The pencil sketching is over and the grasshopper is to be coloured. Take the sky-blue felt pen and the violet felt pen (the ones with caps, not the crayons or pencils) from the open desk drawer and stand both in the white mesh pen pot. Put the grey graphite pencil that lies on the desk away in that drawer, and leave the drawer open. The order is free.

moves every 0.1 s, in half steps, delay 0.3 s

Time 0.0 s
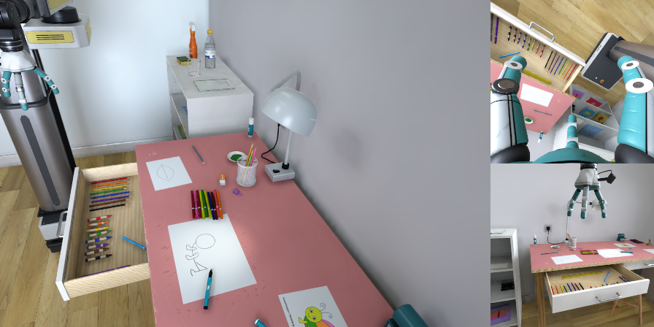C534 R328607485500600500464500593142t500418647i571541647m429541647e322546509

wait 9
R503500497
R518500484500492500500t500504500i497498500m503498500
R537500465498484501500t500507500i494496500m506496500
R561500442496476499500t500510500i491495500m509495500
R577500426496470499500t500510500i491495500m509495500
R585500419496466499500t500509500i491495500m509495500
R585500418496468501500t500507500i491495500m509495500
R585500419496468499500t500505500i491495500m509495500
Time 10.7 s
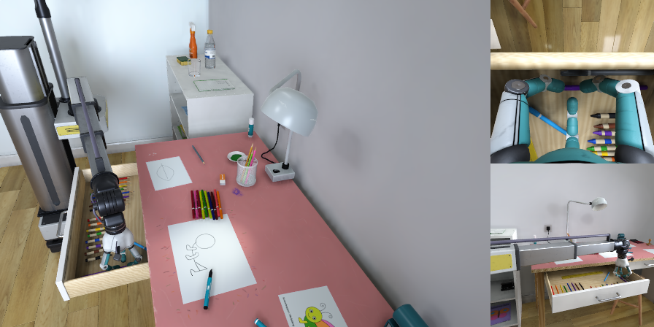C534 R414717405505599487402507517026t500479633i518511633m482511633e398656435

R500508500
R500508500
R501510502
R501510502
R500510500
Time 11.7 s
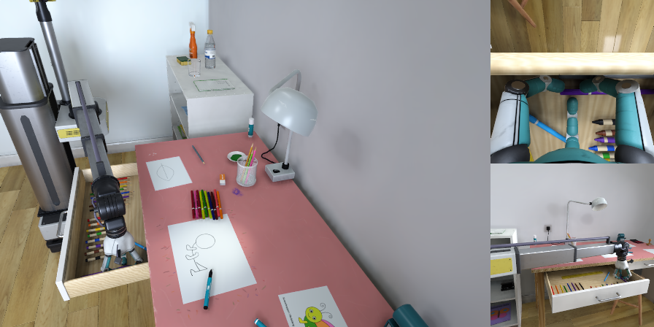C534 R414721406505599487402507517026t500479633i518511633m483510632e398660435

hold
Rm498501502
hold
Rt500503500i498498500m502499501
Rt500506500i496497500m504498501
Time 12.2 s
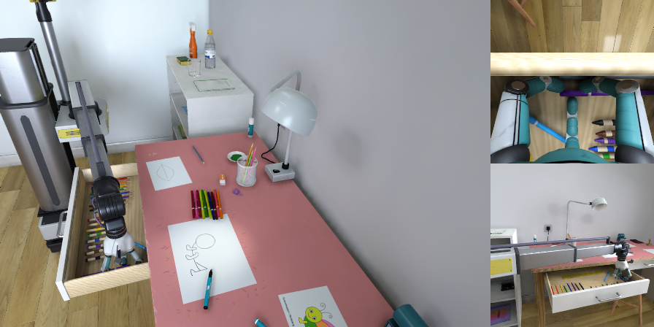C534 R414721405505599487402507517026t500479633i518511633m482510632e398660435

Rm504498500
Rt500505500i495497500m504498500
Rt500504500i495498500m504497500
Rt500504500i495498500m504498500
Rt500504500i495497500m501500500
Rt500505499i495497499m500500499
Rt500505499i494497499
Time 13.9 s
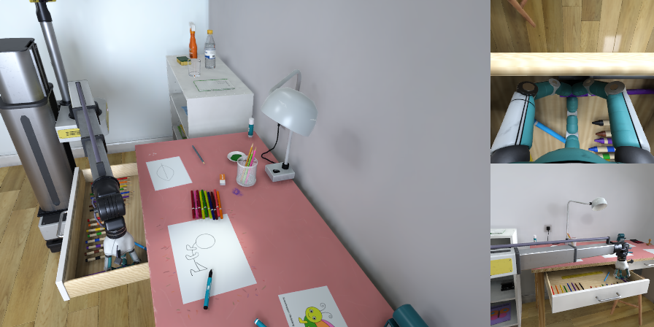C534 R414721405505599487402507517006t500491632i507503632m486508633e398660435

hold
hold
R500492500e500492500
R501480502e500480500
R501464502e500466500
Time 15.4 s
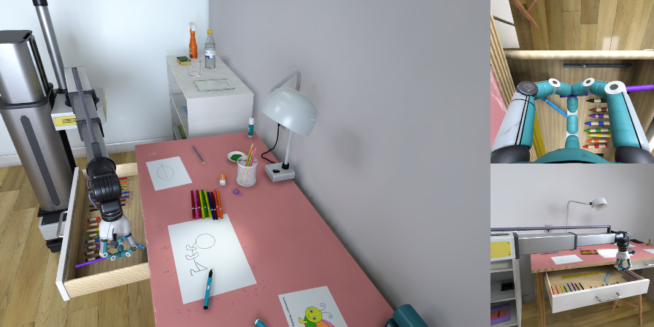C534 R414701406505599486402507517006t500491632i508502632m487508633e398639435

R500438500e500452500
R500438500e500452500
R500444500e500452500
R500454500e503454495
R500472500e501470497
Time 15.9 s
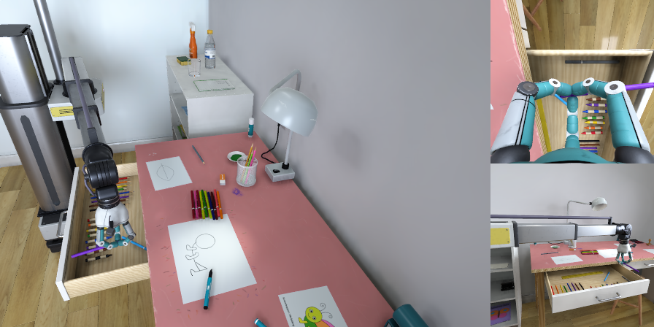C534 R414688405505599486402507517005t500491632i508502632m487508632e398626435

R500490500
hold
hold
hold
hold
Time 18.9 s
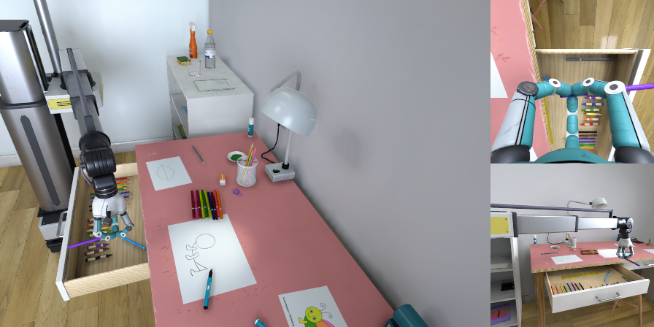C534 R414681405505599487402507517005t500491632i507502632m487508633e398620435

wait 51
R497498511502502493500
R495498523505504482500
R497494537508506472500
R505490547510508465500
R517484560510508461500
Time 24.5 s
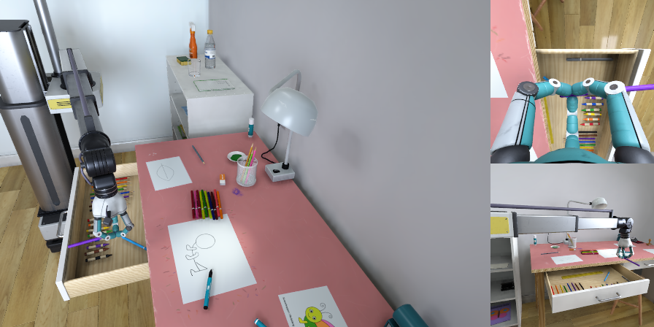C534 R414681407507599488402510518005t500491632i507502632m487508633e395620436

R528478565510506461500
R541474567510504461500
R553468567512504460500t500505496i492500495m507496496
R563464570513502462500
R570462572512500465500
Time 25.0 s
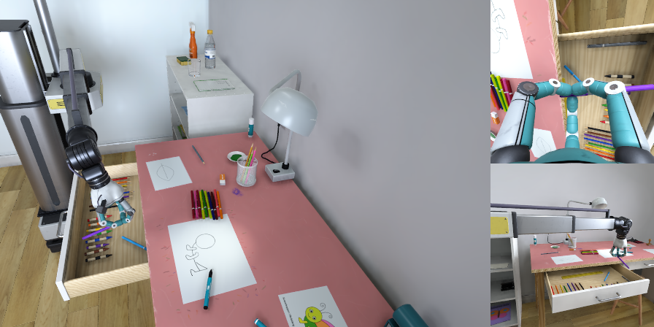C534 R418677420536593495410536525005t500491632i507502632m487508633e383620447

R576462572510498467500
R580460571511498469500
R585460567512496471500
R587460566512496471500
R589460566510496473500
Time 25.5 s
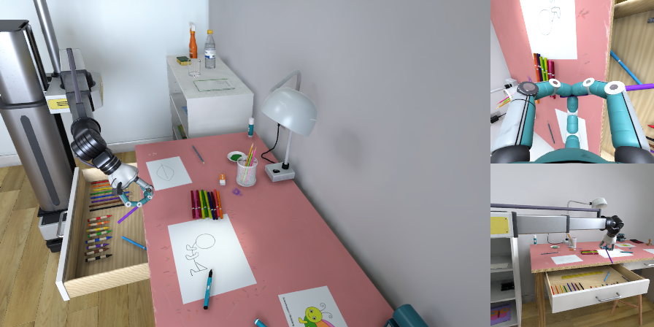C534 R436668439563578503425559531005t500491632i507503632m487508633e385620459

R588460564511494475500
R590460563511494477500
R591460561512494479500
R594460562510494480500
R595462559510492480500
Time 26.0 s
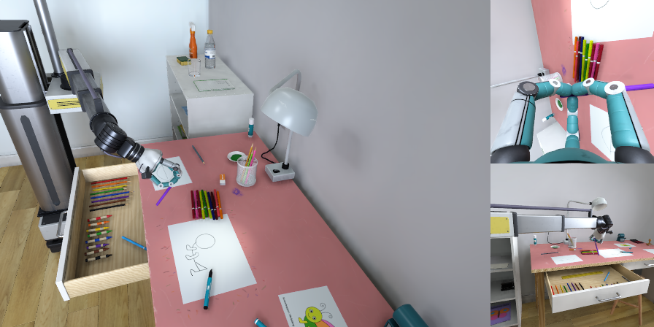C534 R458658456578561513439571535005t500491632i507503632m487508633e397620469

R595464559511492482500
R595464559513492481500
R595464557513492483500
R596464557513492483500
R596464557511492484500
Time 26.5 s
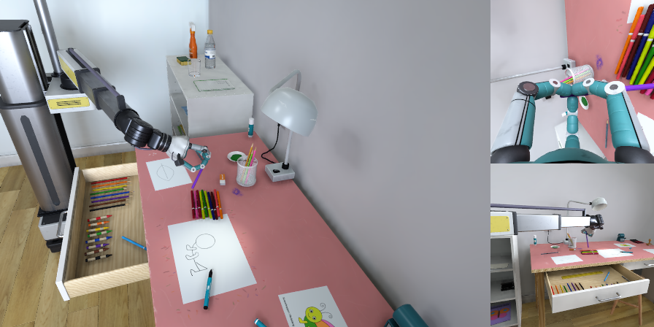C534 R482648472586546523449576539005t500491632i507503632m487508633e414620477

R596466557511492484500
R591468554512492486500
R585472548511492488500
R567476537510494491500
R549482528506496494500
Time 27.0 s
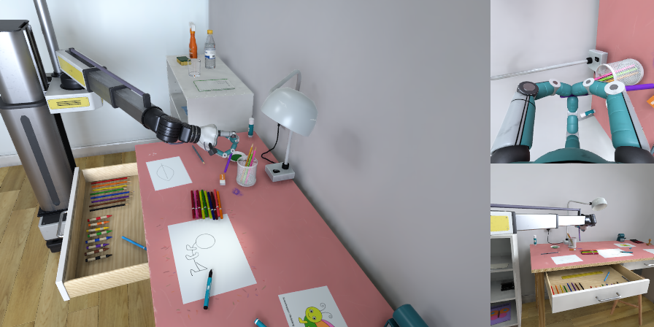C534 R506639487589531534456578544005t500491632i507503632m487508633e434620484

R524490515
R508496506501500497500
R500498500
hold
hold
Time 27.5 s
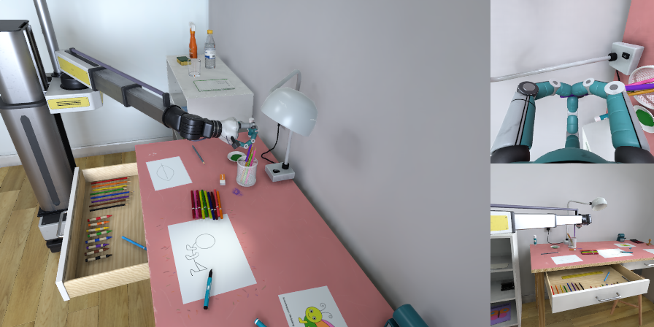C534 R518635495589524539458578547005t500491632i507503632m487508633e444620487

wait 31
Ri491500494m507494495
hold
hold
hold
Rt500503498i495499497m506496497
hold
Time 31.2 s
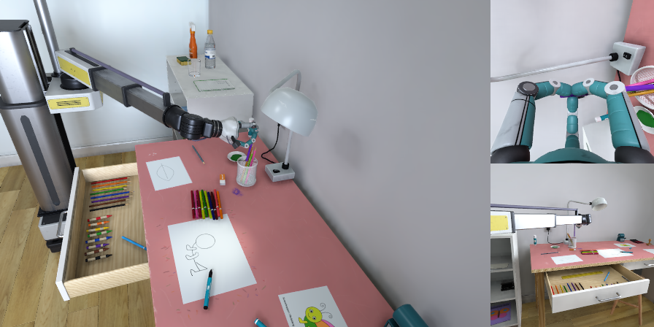C534 R518635494589524538459578547005t500491632i507503632m487508632e444620487

hold
hold
Rt500504497i494498495m507496495
hold
Ri493498495m508495495
hold
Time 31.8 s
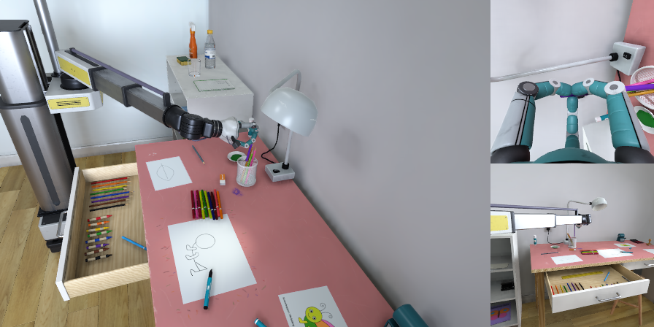C534 R518635494589524538459578547006t500491632i507503632m487508633e444620487

R500506500e501506497
R500518500e501520497
R500536500e501536497
R500552500e501546497
R500562500e502550499
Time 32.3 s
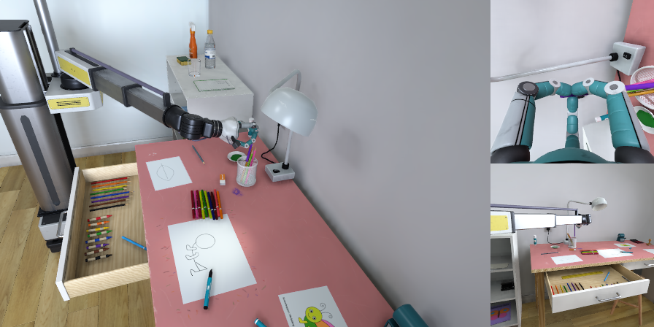C534 R518635494589524538459578547005t500491632i508502632m487508632e444621487

R500562500e502548499
R500556500e502548499
R500552500e501548497
R500552500e501548497
R500546500e499548498
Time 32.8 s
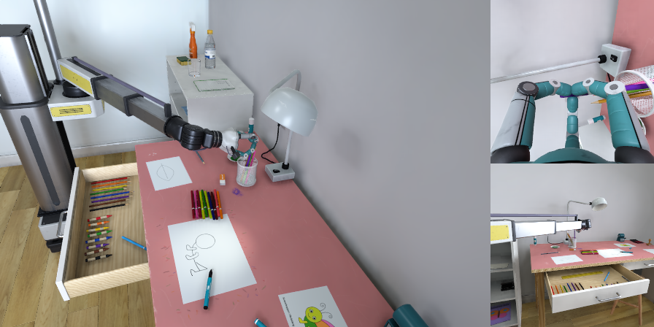C534 R518648494589526538458578547005t500491632i508502632m487508632e444634487

R500534500e499542498
hold
hold
hold
Ri492499495m507494496
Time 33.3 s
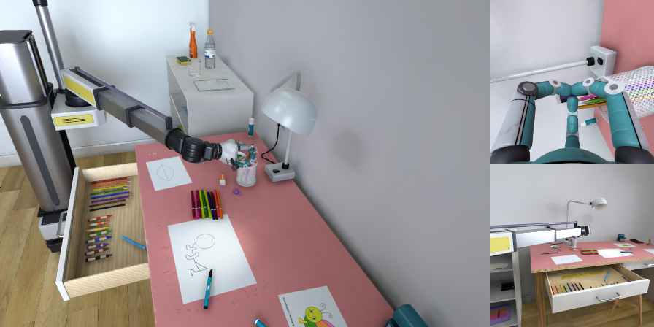C534 R518659494589524538459578547005t500491632i508502632m487508632e444644486

hold
hold
hold
Rt500503498i495499497m504496497
Rt500501500i499500500m501499500
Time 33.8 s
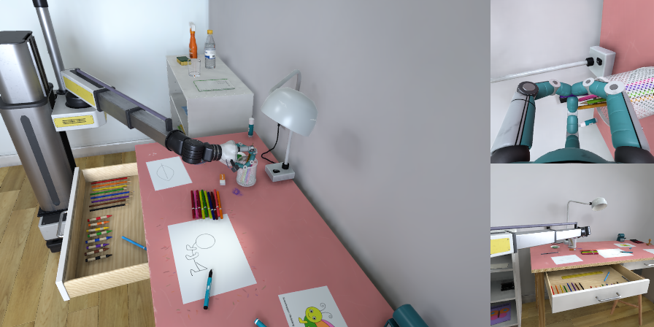C534 R518658494589524538459578547005t500491632i507502632m487508633e444644486

Rt500499500i501500500m499500500
Ri501501500
Rt500498500m499501500
Ri501501500m499501500
Rt500496500i504502500m496502500
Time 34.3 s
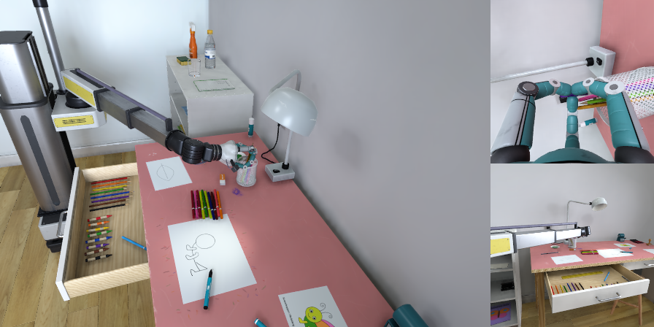C534 R518658494589524538459578547007t500491633i508502633m486508633e444644486

Rt500491500i509506500m494504500
Ri508506500m494503500
Rm497502500
Rm500500499
Rm502499500
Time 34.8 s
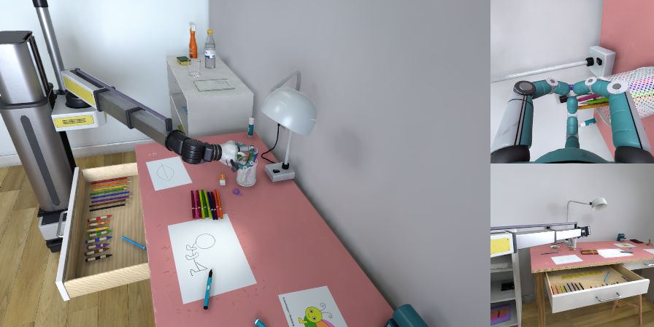C534 R518658494589524538459578547019t500484633i513506633m482511633e444644486

Rm502498500
Ri500501500m502498500
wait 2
R500498500
R500486500e500486500
R500470500e500468500
R500450500e499456498
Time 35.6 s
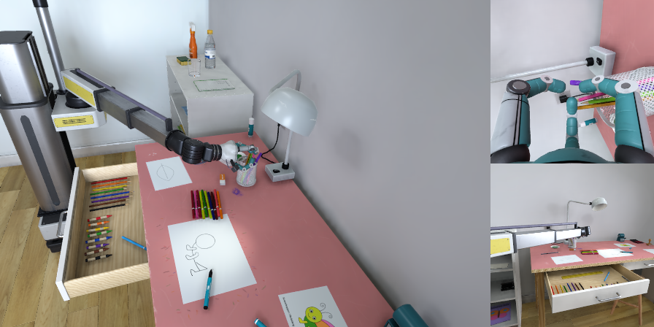C534 R518658494589524538459578547024t500480633i517510633m482510633e444644486

R500442500e499452498
R500440500e499452498
R498444501e499452498
R500450500e500452500
R500464500e502456499
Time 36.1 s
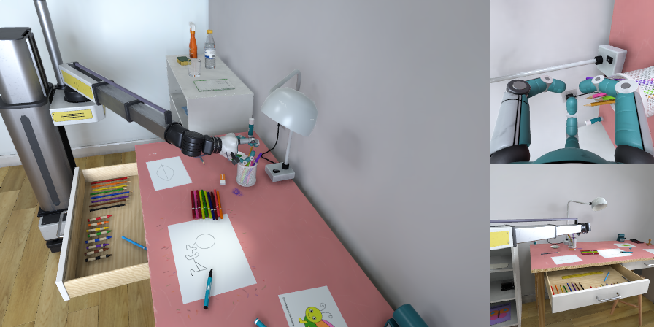C534 R518648494589522539460578548024t500480633i517510633m482510633e444634486

Re502476499
R501496502
hold
hold
hold
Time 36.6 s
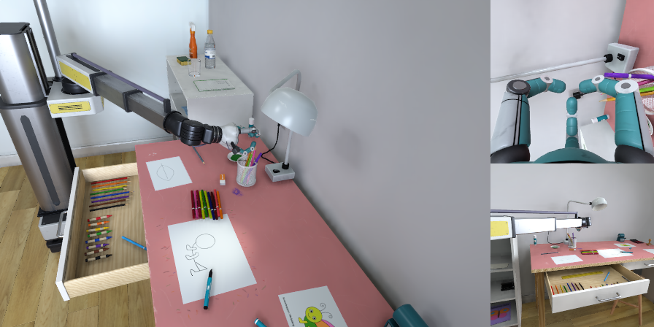C534 R518640494589524538459578547024t500480633i517510633m482510633e444626486

R486514509494496506500t500498500i502501500m499501500
R473530521487494513500t500495500i504502500m497502500
R459546535481490519500
R450556542478488524500m497502500
R445562545475486527500
R443562546475486527500
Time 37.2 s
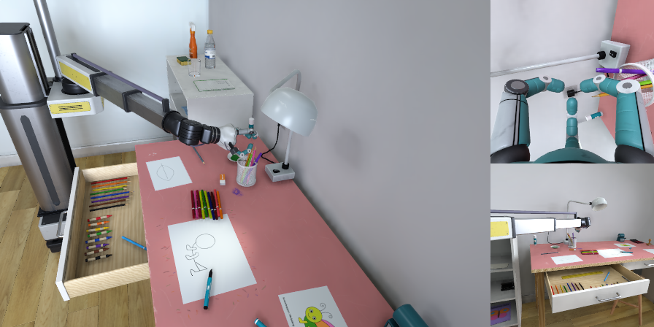C534 R514646498586532540452578540030t500476633i520512633m480511633e441626489

R444562548475486527500
R445562545475486527500
R446560547478486528500
R446556547478484528500
R446554547478484528500
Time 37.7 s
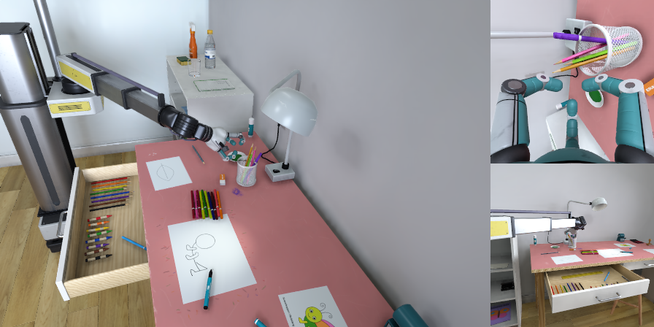C534 R499662509571559539432571516033t500475633i521512633m479512633e436626501

R446550547478484528500
R446546547478484528500
R446542547476484529500
R446540547476482529500
R449534548476482529500
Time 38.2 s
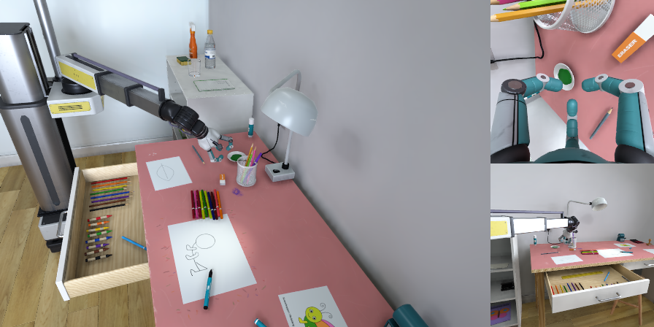C534 R485675521549580533416554494033t500475633i521512633m479512633e434626514

R448530547478484528500
R449526548478484528500
R446522547475484527500
R447518549475482527500
R450512546477484526500
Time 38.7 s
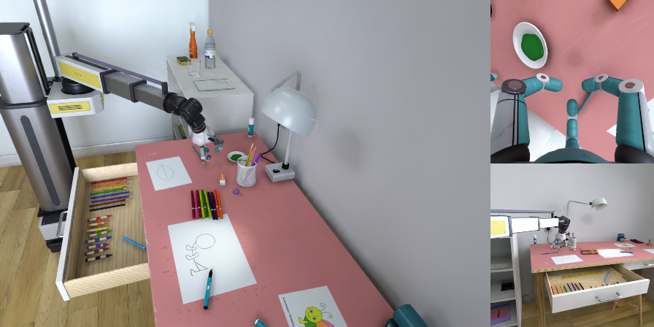C534 R470684532524595520409530472033t500475633i521512633m479512633e434626532

R456508540480486523500
R464504533483488518500
R475500525487490513500
R485500513
R495500504497500503500
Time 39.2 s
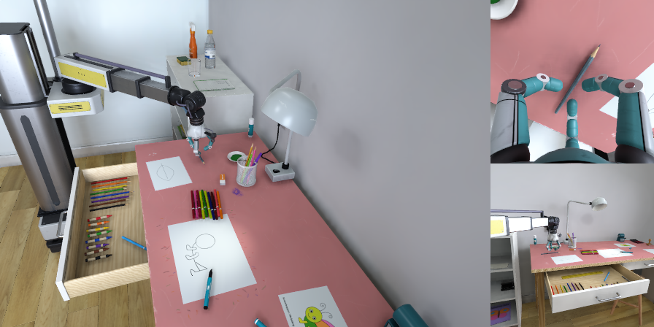C534 R458687542503600503410504457033t500475633i521512633m479512633e433626550

hold
hold
hold
hold
hold
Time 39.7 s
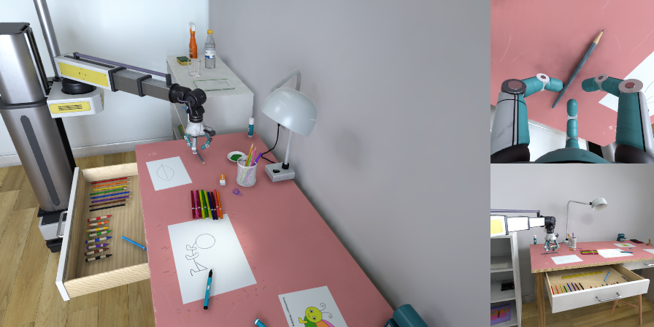C534 R456687543500600500411500455033t500475633i521512633m479512633e433626553

R500502500
R500504500
R500506500
R500506500
R500506500
R500506500
R500508500
R500510500
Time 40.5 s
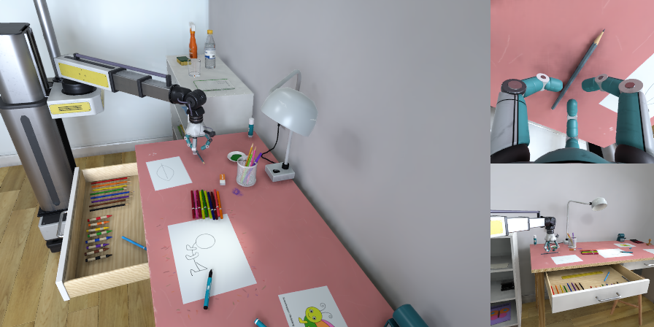C534 R456688543500600500411500455033t500475633i521512633m479512633e433627553

R500510500
R500510500
R500510500
R500512500
R500510500
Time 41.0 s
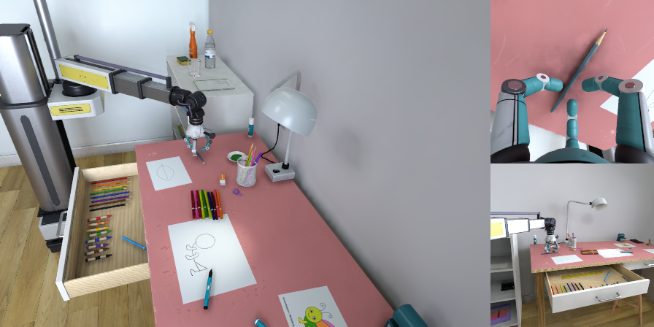C534 R456691543500600500411500455033t500475633i521512633m479512633e433629553

R500510500
R500510500
R500510500
R500510500
R500508500
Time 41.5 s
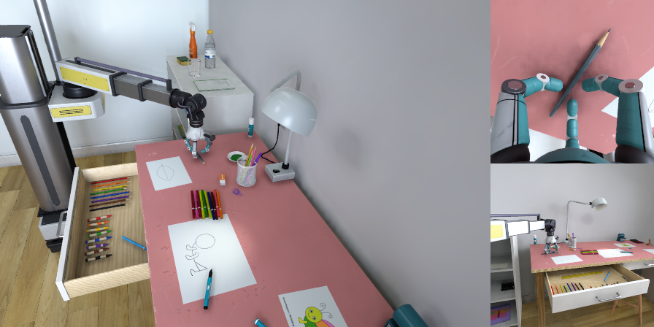C534 R456693543500600500411500455033t500475633i521512633m479512633e433632553

R500508500
R500498500e500498500
Rm500500502
hold
R500500500
